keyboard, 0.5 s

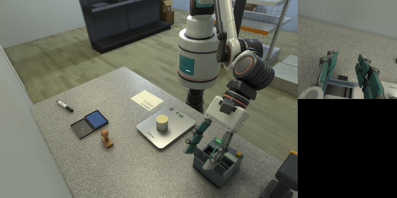R 110 444 307, -55 71 -45, -63 0 78, 55. Camera 625, -4 62 78, 100 7 0

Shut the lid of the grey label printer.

> d4 f35 w4
